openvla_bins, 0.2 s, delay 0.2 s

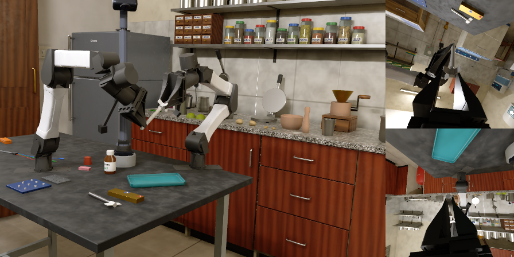R -167 -12 1264, 60 53 61, -72 1 70, 11. L -104 -82 1341, -54 40 -74, 84 29 -45, 30. Camera 412, 4 -99 -16

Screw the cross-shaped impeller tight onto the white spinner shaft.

128 128 128 128 128 128 19 130 128 126 85 185 78 85
